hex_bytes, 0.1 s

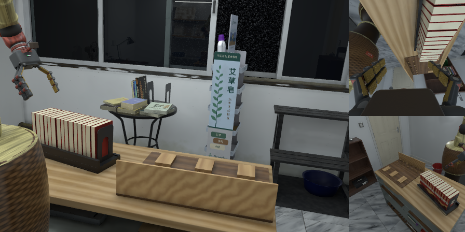R -486 280 1206, 51 83 -24, 45 -1 89, 124. Base. Camera 588, 1 27 96, 100 -5 0

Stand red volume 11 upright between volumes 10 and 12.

7F77F47FE800800800106800800800
